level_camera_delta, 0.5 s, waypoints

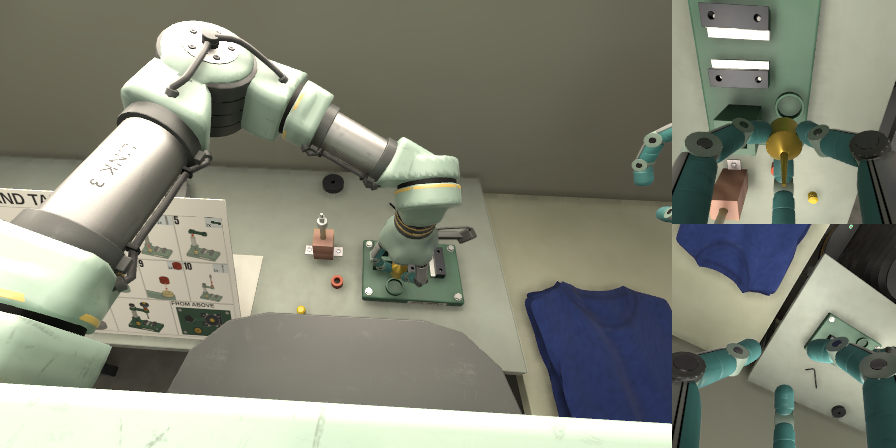R 406 297 242, 0 100 0, -100 0 5, 45, tips 0 -31 147, 26 15 146, -26 15 146. L 118 540 263, 2 100 1, 49 0 -87, 24, tips 0 20 146, 17 -10 146, -17 -10 146. Base. Head 3 56. Camera 647, 0 83 56, 100 0 0

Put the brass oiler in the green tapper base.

R499500501500500500501t500500500i500500500m500500500 L503538494499486499485t500487494i483510491m518511490
